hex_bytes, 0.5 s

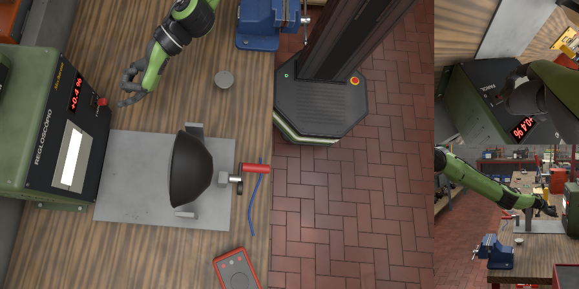R -220 572 320, -99 14 -2, 10 52 -85, 0, tips 33 78 94, 29 110 121, 5 40 64, -10 38 59. Camera 1627, 2 96 28, 100 -2 0

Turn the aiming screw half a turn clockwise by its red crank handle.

88697A38B5B55AB547FFF800800800800800800800800800800800800
